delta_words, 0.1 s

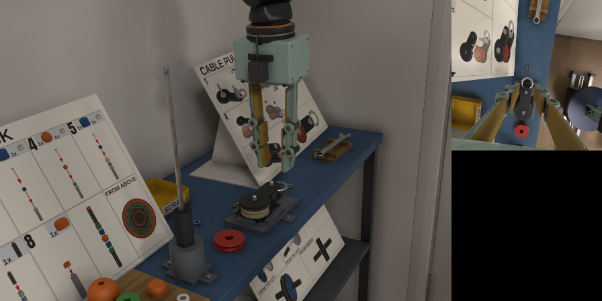R 74 395 916, 1 100 0, 83 0 -56, 42. Camera 495, -3 38 92, 100 7 0

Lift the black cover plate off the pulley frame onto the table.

R left 21 up 2 near 32 ccw 1
